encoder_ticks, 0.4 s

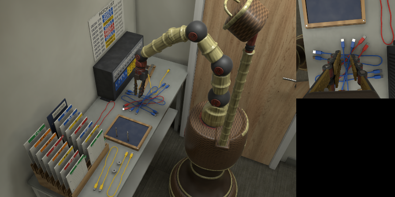R joints 15 6 29 100 16 46 -101, 539 -78 945, 6 19 -98, 97 -26 1, 24. Torso joints 166. Camera 165 1292 2308, 16 -69 -71, -98 -22 0
2217,2111,2379,3185,2227,2570,899,24,166

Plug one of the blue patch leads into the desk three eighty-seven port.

2193,2107,2382,3189,2225,2574,865,24,166
